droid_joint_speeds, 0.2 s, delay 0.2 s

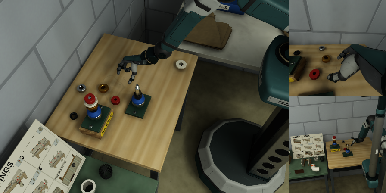R joints -13 57 97 -23 50, 696 186 90, 23 53 -82, 91 -41 -1, 41, tips 15 9 124, 15 85 126, 6 43 74. Torso joints 721. Camera 299 850 1031, 23 -52 -82, -92 -39 -2

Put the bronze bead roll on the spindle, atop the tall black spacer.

[0.00, 0.35, -0.66, 0.30, 0.00, 0.57, 0.000, 0.000, 0.000, 0.000, 0.000, 0.000, 0.000, 0.000, 0.000, 0.000]
